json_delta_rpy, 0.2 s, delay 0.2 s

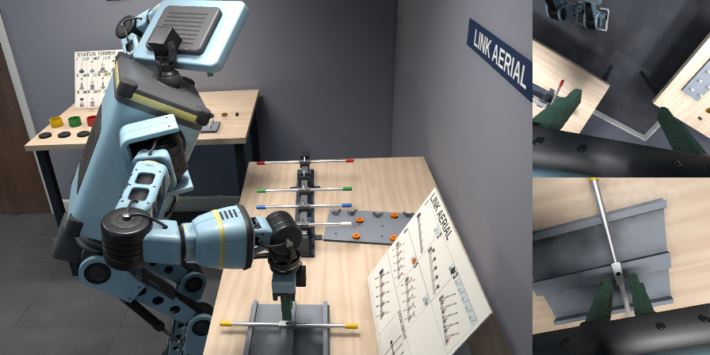R 271 -590 823, 0 1 -100, 36 93 1, 25. L 289 356 1136, 0 0 -100, 0 100 0, 110. Base. Camera 37 -1468 1628, 21 86 -46, 96 -27 -7

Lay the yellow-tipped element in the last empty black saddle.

{}
